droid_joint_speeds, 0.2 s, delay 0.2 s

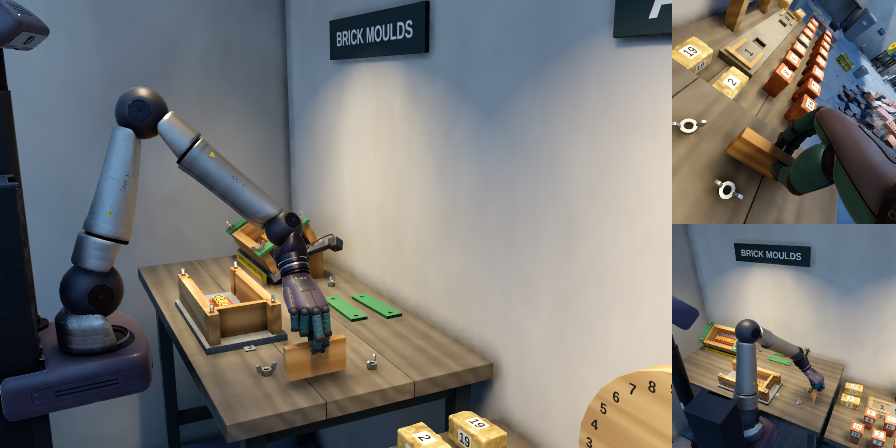R joints -10 21 -28 114 -38 45 104, 430 -206 77, 0 0 -100, -5 -100 0, 12, tips 15 34 123, 23 61 125, 6 61 125, -10 42 56, -22 42 51. Torso joints 614. Base. Camera -68 -1269 575, 45 87 -22, 89 -46 -2

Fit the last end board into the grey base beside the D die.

[-0.49, -0.32, 0.24, -0.05, 0.06, 0.72, 0.36, 1.00, 0.000, 0.000, 0.000, 0.000, 0.000, 0.000, 0.000, 0.000, 0.000, 0.000, 0.000, 0.000, 0.000, 0.000, 0.000, 0.000, 0.000, 0.000, 0.00]
